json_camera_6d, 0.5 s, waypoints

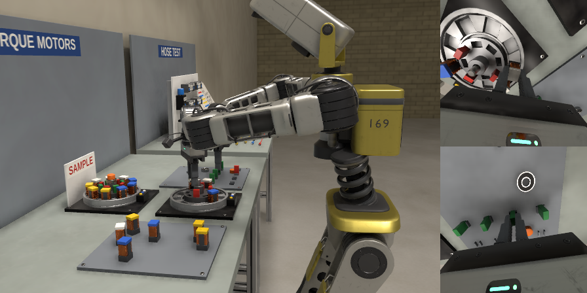R -7 75 1537, 2 98 21, 17 -21 96, 9. L -85 109 1287, 1 98 20, -34 -19 92, 22. Base. Camera 422, -2 -98 -21
{"right": {"position": [-0.007, 0.075, 1.537], "rotation": [-0.985, -0.018, 0.170, 0.170, -0.210, 0.963], "gripper": 0.009}, "left": {"position": [-0.085, 0.109, 1.287], "rotation": [-0.940, 0.082, -0.330, -0.340, -0.185, 0.922], "gripper": 0.022}, "base": [0.000, 0.000, 0.000]}

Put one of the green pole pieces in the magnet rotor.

{"right": {"position": [-0.007, 0.051, 1.530], "rotation": [-0.987, -0.015, 0.162, 0.162, -0.209, 0.964], "gripper": 0.000}, "left": {"position": [-0.085, 0.111, 1.287], "rotation": [-0.940, 0.082, -0.330, -0.340, -0.186, 0.922], "gripper": 0.021}, "base": [0.000, 0.000, 0.000]}
